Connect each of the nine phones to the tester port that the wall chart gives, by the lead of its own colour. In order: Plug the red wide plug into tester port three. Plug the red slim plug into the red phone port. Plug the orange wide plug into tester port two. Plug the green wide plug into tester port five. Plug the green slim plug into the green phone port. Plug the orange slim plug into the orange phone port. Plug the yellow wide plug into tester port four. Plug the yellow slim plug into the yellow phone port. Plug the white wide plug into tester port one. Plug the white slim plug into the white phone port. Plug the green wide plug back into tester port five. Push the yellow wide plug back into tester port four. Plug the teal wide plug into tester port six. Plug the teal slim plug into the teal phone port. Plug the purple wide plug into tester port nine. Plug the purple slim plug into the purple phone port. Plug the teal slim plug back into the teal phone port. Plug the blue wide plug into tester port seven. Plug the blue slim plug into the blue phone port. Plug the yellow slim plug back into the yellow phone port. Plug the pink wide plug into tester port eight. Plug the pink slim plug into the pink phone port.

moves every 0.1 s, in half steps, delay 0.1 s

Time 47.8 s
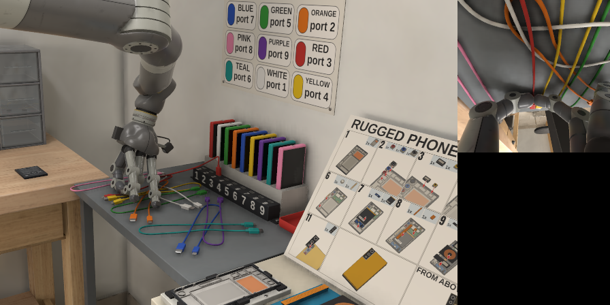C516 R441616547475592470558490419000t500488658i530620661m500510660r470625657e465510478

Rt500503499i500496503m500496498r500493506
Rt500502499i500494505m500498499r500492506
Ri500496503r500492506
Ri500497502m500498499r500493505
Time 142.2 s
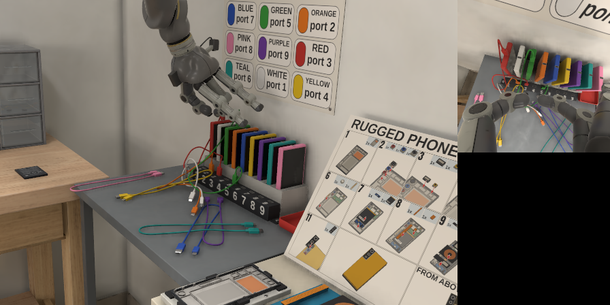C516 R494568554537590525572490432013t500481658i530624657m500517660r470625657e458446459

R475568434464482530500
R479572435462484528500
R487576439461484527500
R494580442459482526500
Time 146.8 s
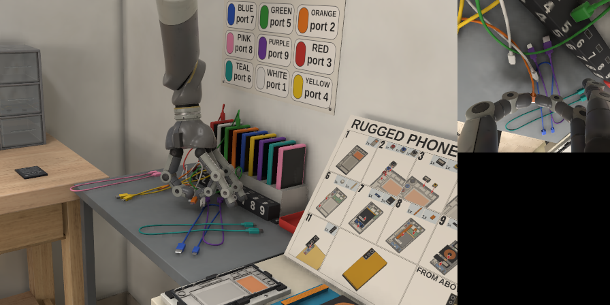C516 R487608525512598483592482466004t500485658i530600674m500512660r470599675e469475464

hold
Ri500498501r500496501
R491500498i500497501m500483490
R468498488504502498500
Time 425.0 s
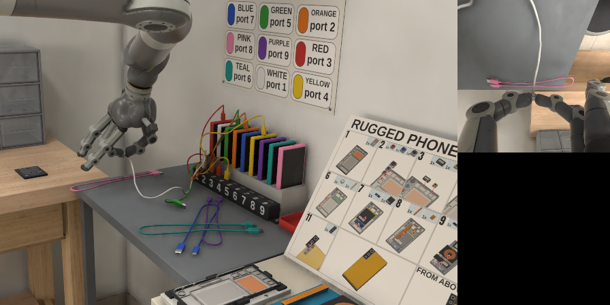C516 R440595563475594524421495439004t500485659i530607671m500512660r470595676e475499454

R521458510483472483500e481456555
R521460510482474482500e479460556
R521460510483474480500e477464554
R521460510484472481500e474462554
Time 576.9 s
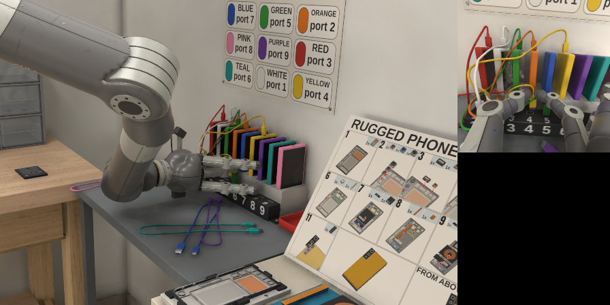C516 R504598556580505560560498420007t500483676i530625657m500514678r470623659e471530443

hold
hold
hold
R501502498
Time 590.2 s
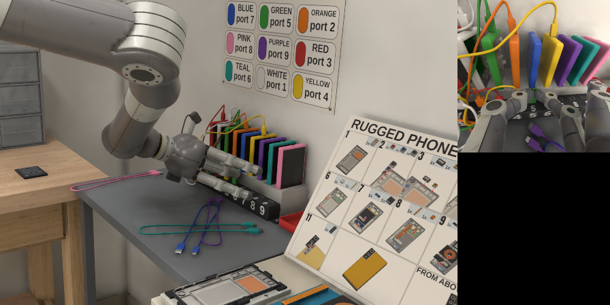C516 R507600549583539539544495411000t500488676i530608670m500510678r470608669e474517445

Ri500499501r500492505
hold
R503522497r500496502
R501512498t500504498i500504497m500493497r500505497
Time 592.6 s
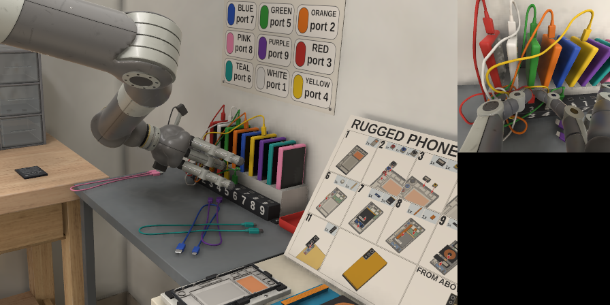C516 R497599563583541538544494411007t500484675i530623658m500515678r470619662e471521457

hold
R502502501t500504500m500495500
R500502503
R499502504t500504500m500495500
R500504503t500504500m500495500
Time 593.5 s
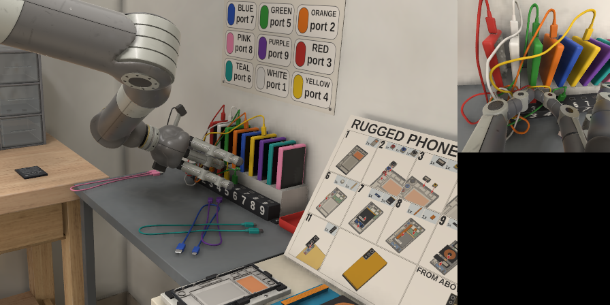C516 R497599563583540539544494411000t500490676i530623658m500509679r470619662e471521458

R500518497t500505498i500500499m500491496r500504496
R501520496t500506498i500496503m500489496r500501500
R500522494t500506498i500494505m500488496r500498502
R500524494t500507497i500494505m500488495r500495504
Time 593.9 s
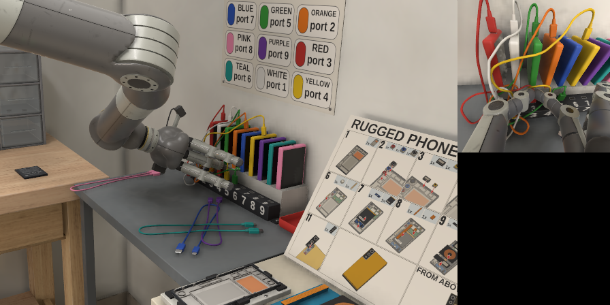C516 R497600563583539539544495411000t500491676i530617663m500509679r470619662e470522458

R500526494i500495504m500488495r500492506
R500528494i500496503r500493505
Ri500496503r500495504
Ri500497502r500495503
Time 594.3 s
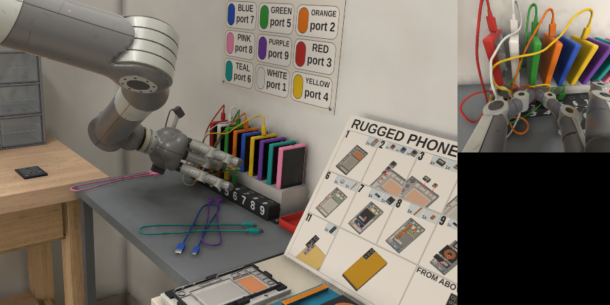C516 R496600563584539539544495411000t500491676i530611668m500509679r470611668e470523457

hold
Ri500498501r500499501
R501524496t500506498r500506496
R501514498t500503498i500504497m500492496r500506496
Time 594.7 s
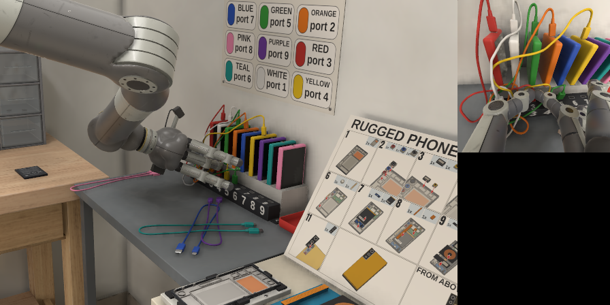C516 R496600563584538539544495411000t500491676i530608670m500509679r470603673e470523457

R501502498t500497499i500512491m500500498r500511492
R494498495t500493500i500512491m500505499r500518487e501504493
R488494490t500492501i500512491m500507500
R484490488t500493501i500508493
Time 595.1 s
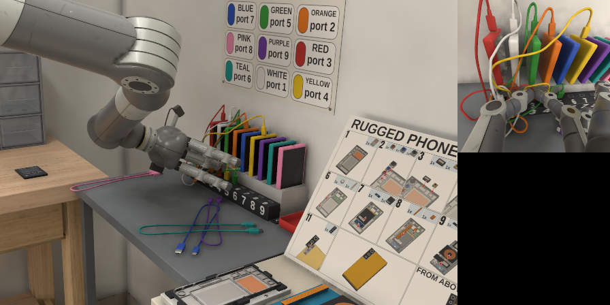C516 R495600562583541538544494410000t500488675i530618662m500511678r470615666e471523456

R484488488t500494500m500503500r500507493
R482488487t500498500i500503497
R479486485t500501500r500504496
R486492488
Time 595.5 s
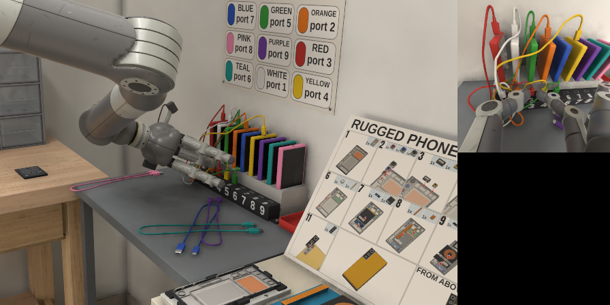C516 R491597559583541538544494411010t500482676i530622660m500515678r470620661e471523454

Rt500501500i500504496r500505496
Rr500505496
hold
R500500503t500502500i500503497m500498500r500501499
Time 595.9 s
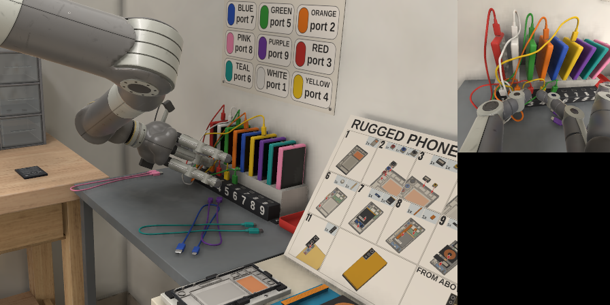C516 R490596558583541538544494411008t500483676i530622659m500515678r470624658e472523453

R502502513t500503499i500502498m500496499r500499500
R506504524500498503500t500502500i500503497m500498500r500501499
R508506528499496504500t500502499i500503497m500497499r500501499
R505506528497496503500t500499500m500501500r500504496
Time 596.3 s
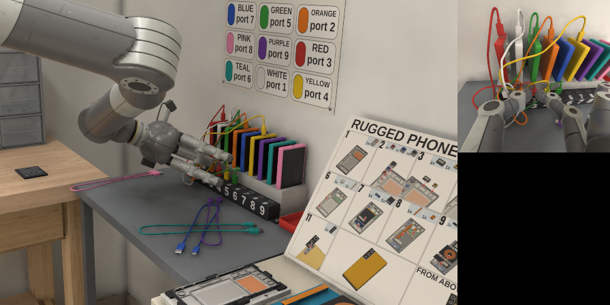C516 R491597562582542539545495411004t500485676i530621660m500512677r470621660e471522455

R502506525497496503500t500500501i500505496m500501501r500504496
R500506521t500499501m500501501
R501504517r500505496
R498504517i500501499
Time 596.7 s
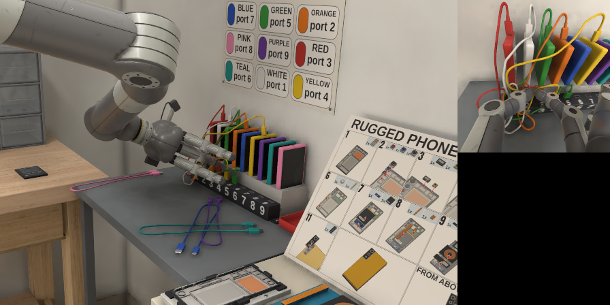C516 R491598567581544540547494412004t500486676i530624657m500513678r470621660e470521459

R503502515r500503497
R505502512
R505500507t500498501
Rt500497501
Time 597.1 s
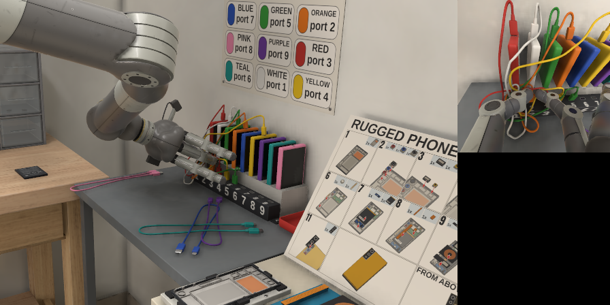C516 R492599569581544540547494412003t500487675i530625657m500513678r470625657e469521462

hold
Rt500496501
hold
Rt500498501m500498500
Rt500503501m500494500
R500502503t500504501
R499504504t500504500m500494499
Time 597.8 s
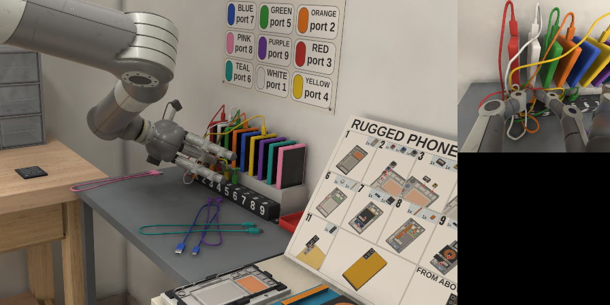C516 R492599570580544540547494412002t500487676i530625657m500512679r470625657e470521462

R499504504t500505500m500493499
R500506503t500505500m500493499
R500508500t500501500m500497499
R500510500t500504498i500498502m500492496r500498502
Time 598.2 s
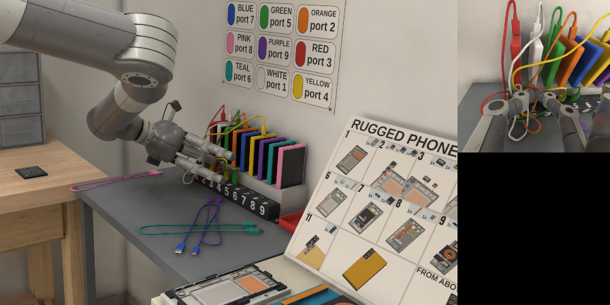C516 R492599570581543540547494412000t500492676i530625657m500508679r470625657e469521463

R500512497t500505498i500494505m500489495r500493506
R500516497i500493506r500493506
R498518496i500493506r500492506
R498522496t500505498i500492506r500492506
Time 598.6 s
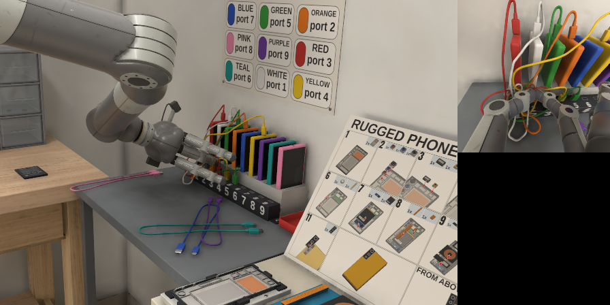C516 R492599570581543541547494412000t500493676i530620661m500508679r470620661e469522463

R498524496r500492506
R497526495r500492505
R497528495i500496503r500493504
Ri500495503r500495503
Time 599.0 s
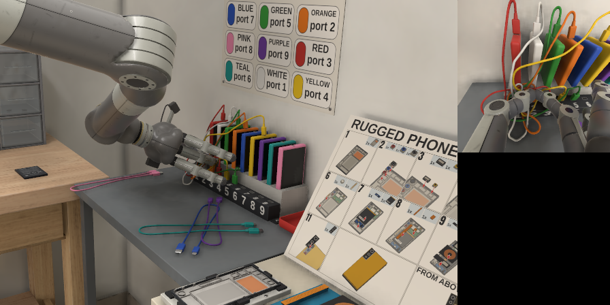C516 R491599570581541541547494412000t500493676i530612667m500508679r470610668e469523463

Rr500496502
Ri500498501
Ri500497501
Ri500497502
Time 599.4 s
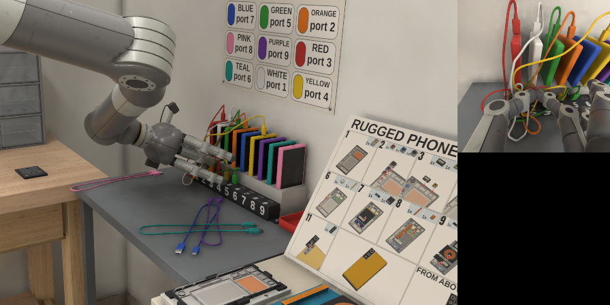C516 R491599570582541541547494412000t500493675i530607670m500508679r470603672e469523463

R500528494
R498528493
R498530493i500499500
R497530495
R497530495
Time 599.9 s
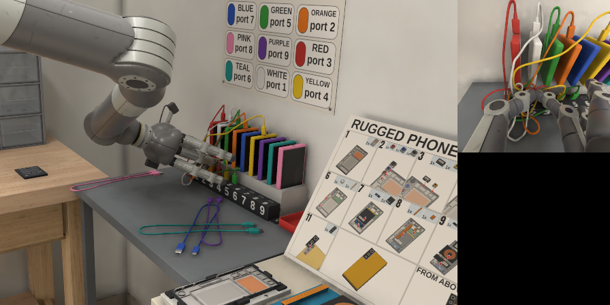C516 R491599570582541541547494412000t500493675i530604672m500508679r470603672e469523462

R497532495
R498532493
hold
hold
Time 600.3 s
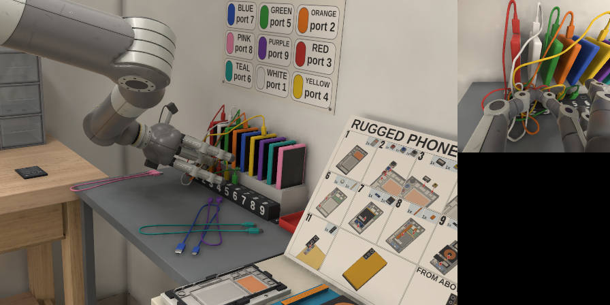C516 R491600569582540541547494412000t500493675i530604672m500507679r470603672e469523462

R498528496
R500516497t500503499i500502499m500492497r500503499
R498504499t500498499i500511493m500498498r500511494
R498498493t500493500i500518487m500504499r500515490
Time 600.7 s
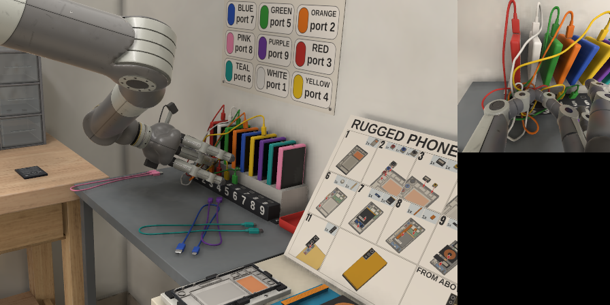C516 R491599569581541541547494412000t500493676i530604671m500507679r470604671e469523462

R495496488t500492500i500518487m500506499r500515489
R490492484t500493501i500510492m500505500r500512491
R490492481t500494501i500505496
R491492474e507504474
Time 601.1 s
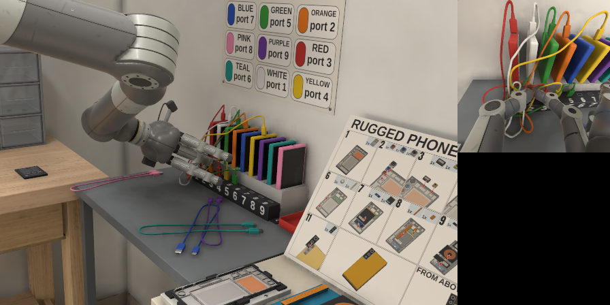C516 R489598567580543540547494412003t500486676i530623658m500512678r470622659e470521460

R490492465t500499500
R491492458t500501500
R492490457
R498488451499502504500
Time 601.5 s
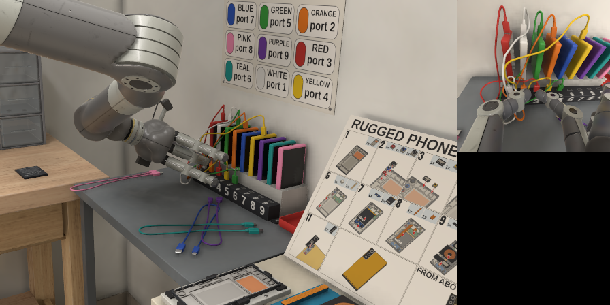C516 R487596559580544540547494412007t500483676i530625657m500513678r470624658e472521453

R501486443495502509500
R509482431491500513500
R514478422490500518500
R515476421490502518500
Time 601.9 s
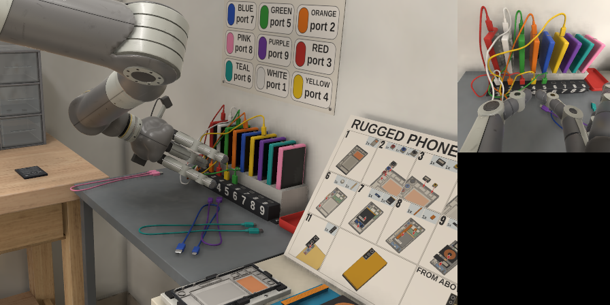C516 R487593546577550539547494412006t500484676i530625657m500513678r470624658e475515441

R514478425490502518500e507446421
R512484439493502515500
R510490458494502510500
R504494480
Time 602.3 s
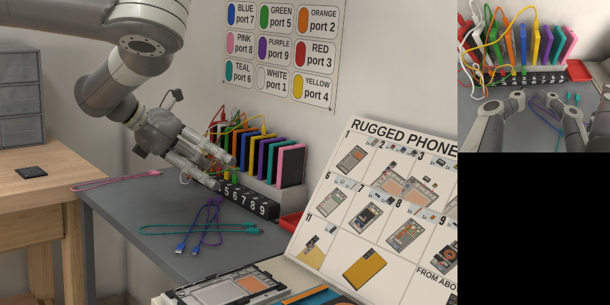C516 R490589530571562534547495412006t500484676i530625657m500513678r470624658e477503425

hold
R500500500
hold
Rm500501500
Rt500489504m500511504
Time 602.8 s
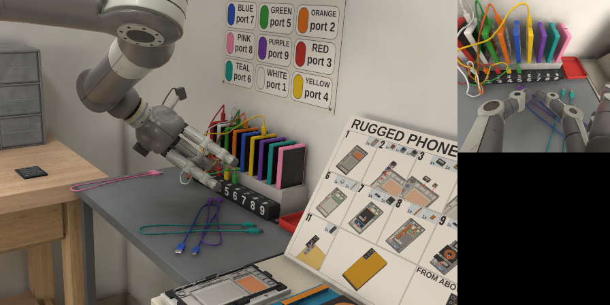C516 R490588527570564533547494412006t500484676i530625657m500513678r470624658e477501423

Rt500467508m500536507
Rt500443505m500558504
Rt500438498m500559497
Rt500454494m500544493
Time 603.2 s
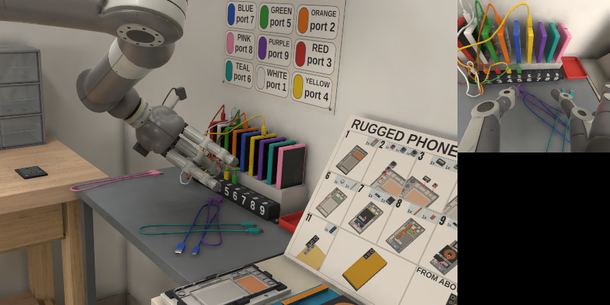C516 R490588527570564533547494412087t500446684i530625657m500557685r470624658e477501423

hold
Rt500484494
hold
R498500499499498502500t500499498m500497499
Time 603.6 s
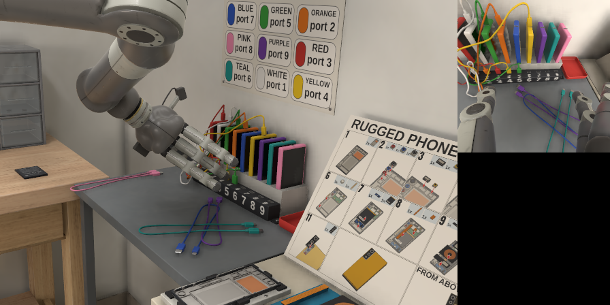C516 R490588527570564533547494412152t500410677i530625657m500589679r470624658e477501423

R495500488496486505500t500510499m500489499
R490498475491474508500t500511500m500489500
R486496464487464510500t500510499m500489499
R480498459484454513500t500508500m500489500e481414433
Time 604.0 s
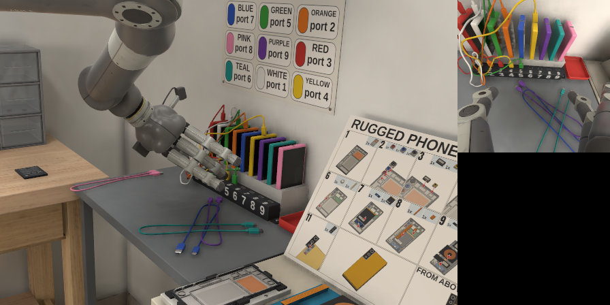C516 R489588524562568539559492419137t500418676i530625657m500578678r470624658e476495418

R480498456483450514500t500507500m500489500e474406435
R478498455483450514500t500507500m500488500
R478498455483450514500t500507499m500488500
R478498458481450516500t500507499m500488500
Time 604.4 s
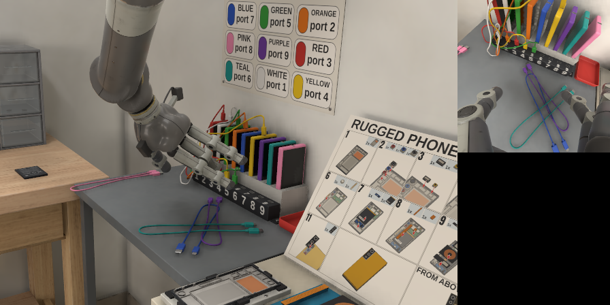C516 R483588515539578548585489448114t500427677i530625657m500564678r470624658e471475406

R484500457480450514500t500508499m500488500
R490502460480450511500t500508500m500488500e460382577
R497502463481454507500t500509500m500488495e460398602
R503502469482458503500t500510500m500488489
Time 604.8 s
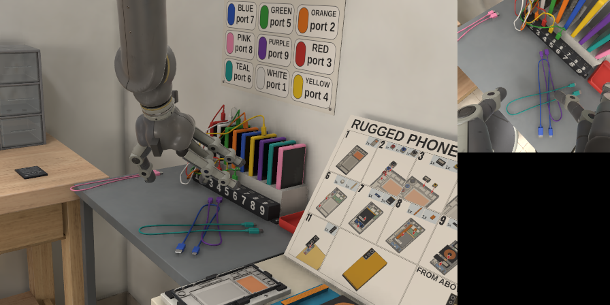C516 R479589505515588546598492484091t500435676i530625657m500549678r470624658e464450414

R508502472482458500500t500510500m500487483e459430631
R513504472482456500500t500510500m500489487e464454622
R519506472479454497500t500510500m500490493e470474609
R525510477478452495500t500512493m500490498e477490594
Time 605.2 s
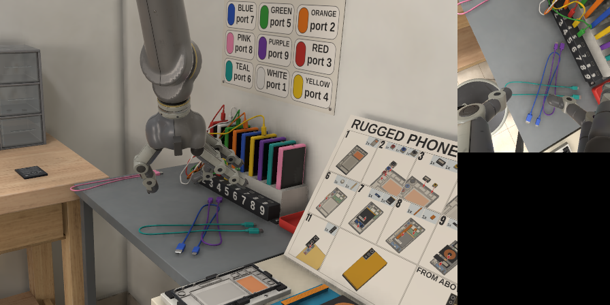C516 R481590499501593537598492518063t500446676i530625657m500533661r470624658e456436438

R529512485478452492500t500512488m500487499e485502582
R535512490478452489500t500512484e487510573
R538514493479450487500t500512487m500495500e490514567
R538514499482450487500t500509492m500497500
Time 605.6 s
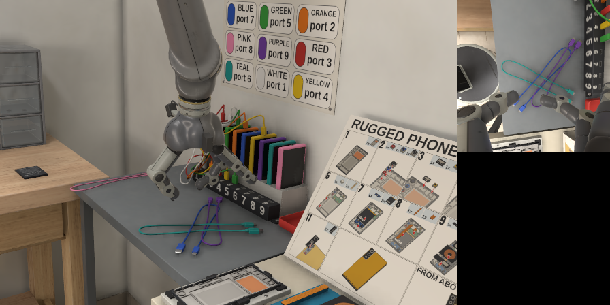C516 R488593495497598521583491554034t500462663i530625657m500520660r470624658e453436455

R537514503485452484500t500507497
R537514506489452480500t500505500
R536512507493452478500t500505501
R538510509495452478500t500507501
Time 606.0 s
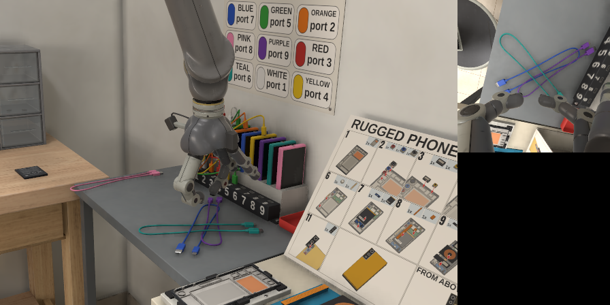C516 R496596495503599511555489583024t500471657i530625657m500518660r470624658e452440464

R536510510498452477500
R536512510498454477500t500505500
R536512510497454476500t500500499
R536510510497452476500t500501499i500497502m500496499r500499500
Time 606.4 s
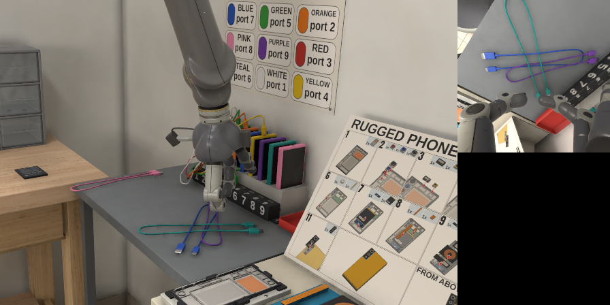C516 R505598497516598513519484597018t500477658i530625657m500518660r470624658e454443465

R536510510495452478500t500502500i500499500m500500501r500501499
R536512510495452478500t500501500i500499500m500498499r500501499
R535514509498454477500t500503501i500502498m500502501r500505496
R530518508500458479500i500501499
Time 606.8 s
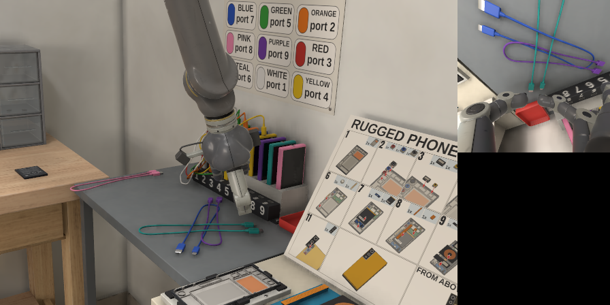C516 R514601500526595518479488597015t500478657i530623658m500516660r470622660e457447465

R523524504500464482500t500502500i500501500r500502498
R511534502502474489500m500501500
R503532500504484493500
R500516500
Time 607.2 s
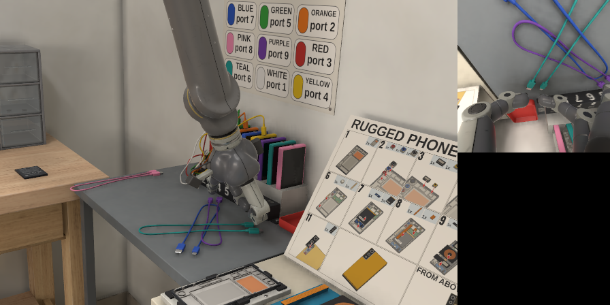C516 R518607501531592525454491589015t500480658i530625657m500518660r470624657e462453461

R498502499501498498500
R497500500
hold
R500506500499504502500t500499500
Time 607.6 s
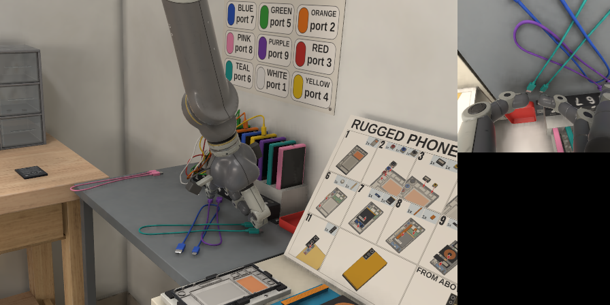C516 R518608501532591527453491588015t500480658i530624657m500518660r470624657e463455461

R500516500498510506500
R499522502496514507500
R500520500498512506500
R498518499497506503500
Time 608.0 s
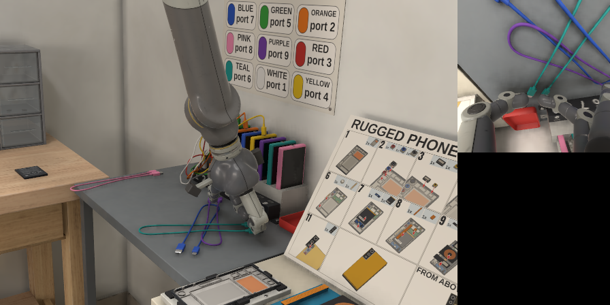C516 R518612501530593523460491591016t500479658i530624657m500518660r470624657e463457464

R498520499499502502500
R500516500
hold
hold
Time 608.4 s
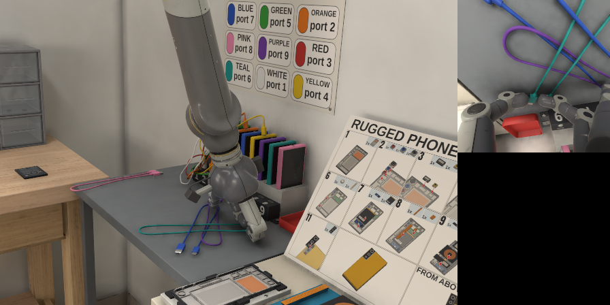C516 R518616501529593522461491592016t500479658i530624657m500518660r470624657e464460465

hold
Rt500505500m500495500
R499500502
Rt500505500m500495500
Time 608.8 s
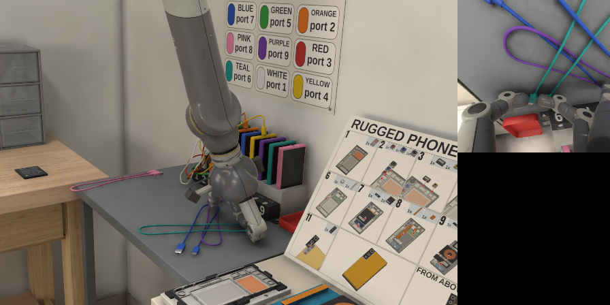C516 R517615501529593522461491592012t500481658i530624657m500516660r470624657e464460465

Rt500499500m500499500
Rt500502498i500498501m500494496r500498502
Rt500506496i500495505m500488493r500493506
Rt500511494i500493506m500482490
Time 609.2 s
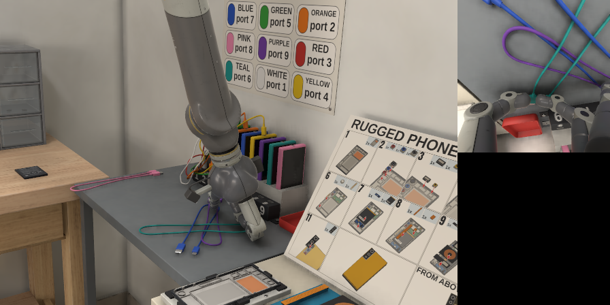C516 R517615501529593522461491592008t500482658i530623659m500513660r470624658e464460465

Ri500492506r500492506
Ri500492506m500482490r500492506
Rt500512493i500492506r500492506
Ri500492506m500482489r500492505
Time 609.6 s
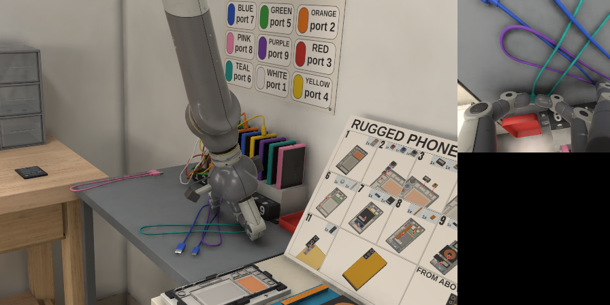C516 R517615501529593522461491592007t500482658i530617663m500513660r470614666e464460465

Rt500513493r500492505
R501496498i500492506r500492505
R501484498r500492505
R501476498i500492505m500481489r500494503
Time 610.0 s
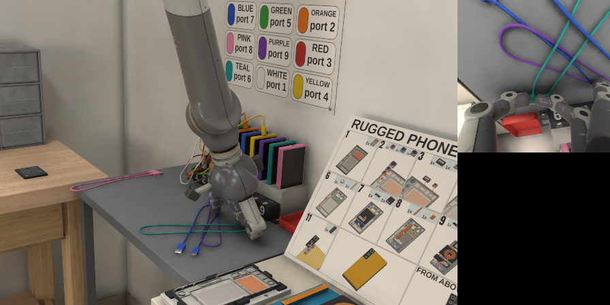C516 R517614501529593522461490592007t500483659i530613666m500513660r470604672e464460464

R500472500i500493504r500497501
R500478500i500495503r500498500
R500488500i500493504r500497501
Rr500496502
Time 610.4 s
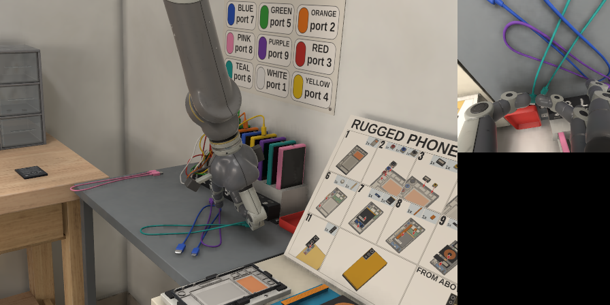C516 R517609501530593522461491592007t500483659i530605672m500513661r470598675e462455464

hold
hold
hold
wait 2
R500484500499510504500
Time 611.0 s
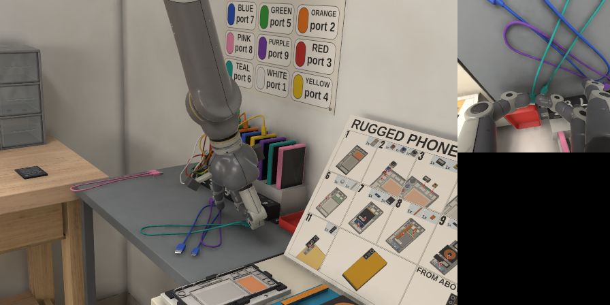C516 R517609501529593522461491592007t500483659i530600675m500513661r470595676e462455464

R499466502498520509500
R493460502497526513500
R487466500497530516500e486474498
R481476497501532517500e492480491
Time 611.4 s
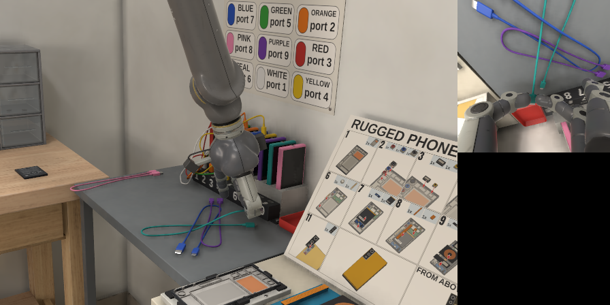C516 R516602501525595516477490597007t500483659i530600675m500513661r470595676e459450465

R477484493503532518500e495486490
R471488496503530518500e497490492
R473488498503532515500e498490490
R473490495504532517500e498490490
